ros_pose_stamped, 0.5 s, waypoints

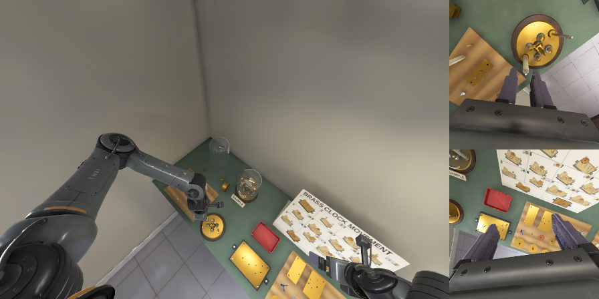R 404 -249 347, 24 9 -97, 35 -94 0, 94. L 324 228 147, 2 -2 -100, -89 -46 0, 26. Base. Camera 221 40 966, 49 32 -81, 55 -84 0
right_pose: {position: {x: 0.4043, y: -0.2485, z: 0.3473}, orientation: {x: -0.976, y: -0.174, z: -0.129, w: 0.024}}
right_gripper: {position: 0.0940}
left_pose: {position: {x: 0.3236, y: 0.2282, z: 0.1466}, orientation: {x: 0.853, y: -0.521, z: 0.012, w: 0.005}}
left_gripper: {position: 0.0256}
base: {forward: 0.0000, left: 0.0000, turn_left: 0.000}

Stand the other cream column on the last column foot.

right_pose: {position: {x: 0.4041, y: -0.2485, z: 0.3472}, orientation: {x: -0.976, y: -0.174, z: -0.129, w: 0.024}}
left_pose: {position: {x: 0.4075, y: 0.3103, z: 0.1714}, orientation: {x: 0.831, y: -0.550, z: 0.065, w: 0.047}}
